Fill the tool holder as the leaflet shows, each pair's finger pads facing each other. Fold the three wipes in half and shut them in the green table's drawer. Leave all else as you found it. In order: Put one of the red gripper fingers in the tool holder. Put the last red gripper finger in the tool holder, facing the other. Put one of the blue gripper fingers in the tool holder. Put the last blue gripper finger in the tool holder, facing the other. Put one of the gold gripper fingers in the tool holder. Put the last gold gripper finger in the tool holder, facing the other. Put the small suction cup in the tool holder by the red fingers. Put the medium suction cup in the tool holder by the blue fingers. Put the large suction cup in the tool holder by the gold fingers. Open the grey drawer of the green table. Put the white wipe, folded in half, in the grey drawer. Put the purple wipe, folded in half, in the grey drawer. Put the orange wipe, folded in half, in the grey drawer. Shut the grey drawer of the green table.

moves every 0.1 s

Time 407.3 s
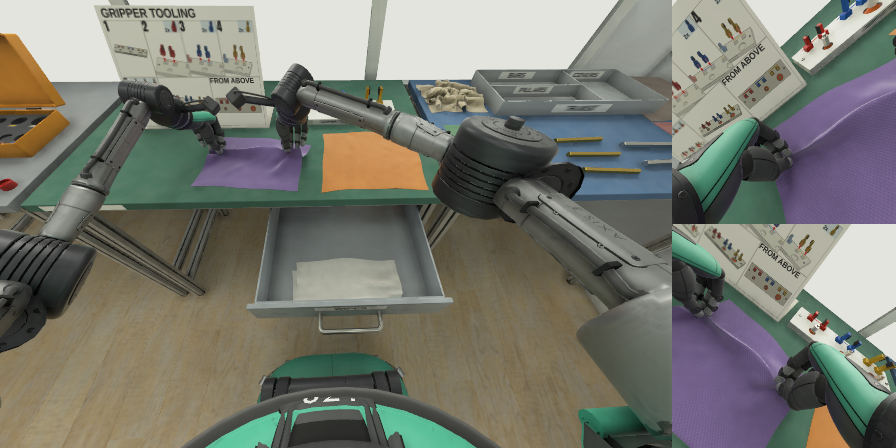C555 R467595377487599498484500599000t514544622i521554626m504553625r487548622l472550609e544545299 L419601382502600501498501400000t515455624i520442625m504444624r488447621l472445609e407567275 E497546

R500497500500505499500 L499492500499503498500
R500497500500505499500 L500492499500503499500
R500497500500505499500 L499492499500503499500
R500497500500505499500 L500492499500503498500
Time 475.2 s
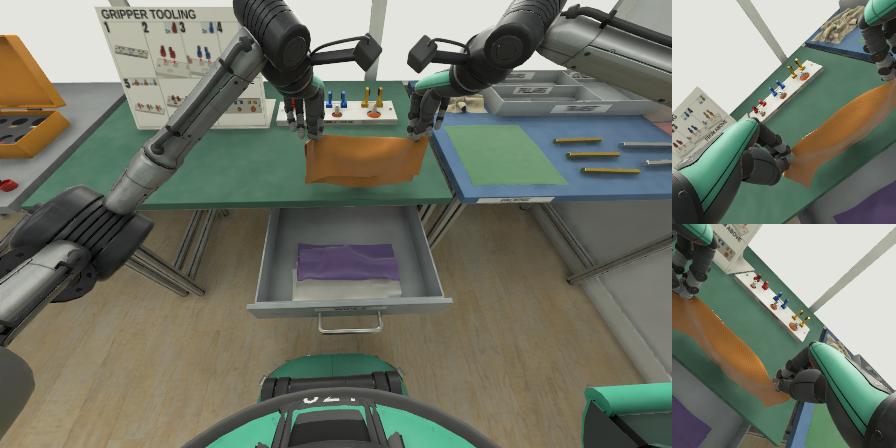C555 R541568351500600500479500598000t515546625i524553626m504555624r487547622l472549609e613531273 L490568350501600501491501400000t514452621i522449626m504447625r487453621l473451609e423562286 E497546

R494501486 L494500486
R494499487 L494500487
R494500487 L495501487
R494501487 L495501487
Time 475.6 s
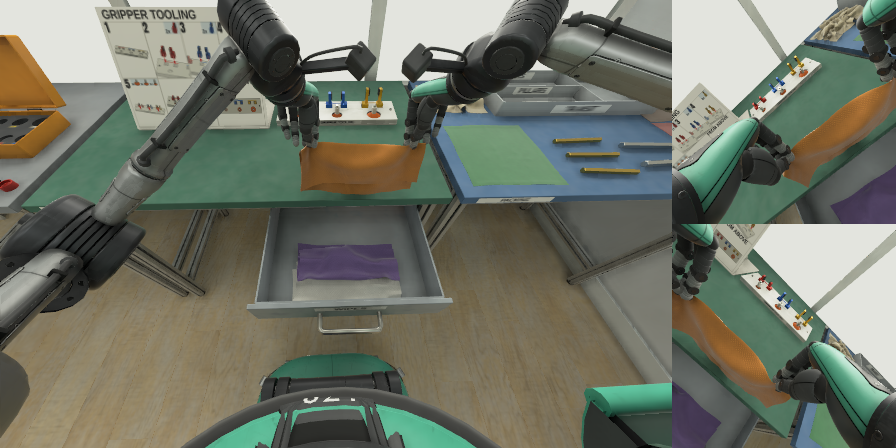C555 R538568345500600500479500598000t515546625i524553626m504555624r487547622l472549609e614531272 L488568343501600501491501400000t514452621i522449626m504447625r487453621l473451609e420564284 E497546

R495502487 L495502487
R495503487 L495503487
R495503487 L495503487
R495503487 L495502487
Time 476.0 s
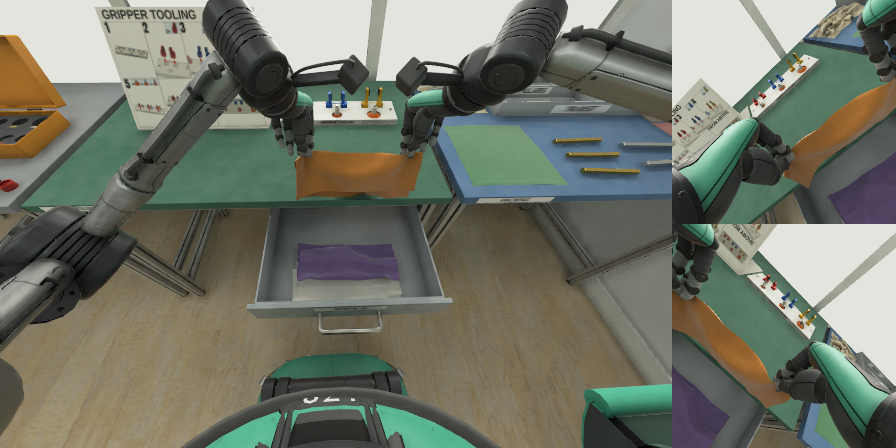C555 R536569340500600500479501598000t515546625i524553626m504555624r487547622l472549609e615532271 L486569338501600500491501400000t514452621i522449626m504447625r487453621l473451609e417566282 E497546

R495503487 L495503486
R495503486 L495504486
R495503486 L495503487
R495502487 L495503488
